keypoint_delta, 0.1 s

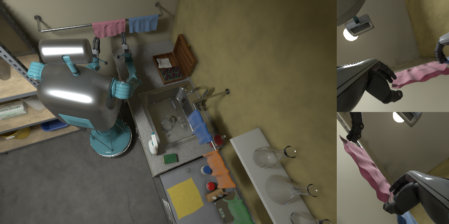R -213 999 1083, -19 -51 84, 6 -86 -51, 33, tips 15 23 124, 21 71 126, 4 71 126. L -393 1012 1014, 16 -51 84, -6 85 53, 34, tips 15 -23 124, 21 -71 125, 4 -72 125. Base. Camera 1278, 14 91 40, 99 -15 0

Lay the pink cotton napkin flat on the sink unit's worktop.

R500500500500504502500496498t500500500i500499500m500499500 L500500500500496498500504502t500500500i500500500m500500500 B500500500
